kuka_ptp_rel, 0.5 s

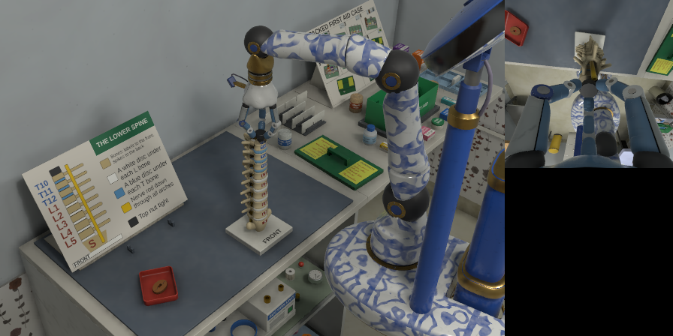R joints 4 6 12 90 -1 85 133, 450 45 1168, -1 0 -100, -57 -82 1, 26, tips 0 -21 146, 18 11 146, -18 10 146. Torso joints 520. Base. Camera -268 1214 2102, 43 -67 -61, -85 -53 -1

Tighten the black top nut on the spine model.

PTP_REL {A1 -0.37, A2 0.01, A3 -0.46, A4 -0.04, A5 0.14, A6 0.02, A7 7.69}
GRIP(34.0)
SET_thumb({thumb_x 0.0, thumb_y -10.2, thumb_z 2.0})
SET_index({index_x 9.7, index_y 4.8, index_z 3.1})
SET_middle({middle_x -9.7, middle_y 7.3, middle_z 2.9})
